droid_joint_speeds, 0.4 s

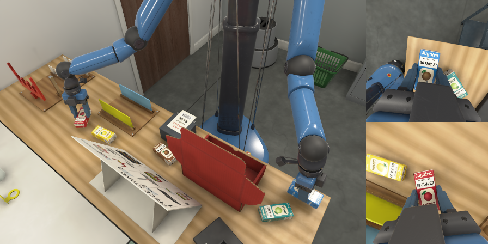R joints 57 32 53 12 -81 -71, 424 -654 67, 21 5 -98, 23 -97 0, 48. L joints 6 25 64 -10 -83 60, 603 314 68, 9 19 -98, 91 -42 0, 48. Torso joints 774. Base. Camera 1066 53 905, -62 -21 -76, -25 97 -7

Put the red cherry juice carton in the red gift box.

[-0.35, -0.38, 0.99, -0.07, -0.50, 0.69, 0.51, -0.14, -0.10, 0.37, 0.07, -0.19, -0.55, 0.51, 0.000, 0.000, 0.000, 0.000]
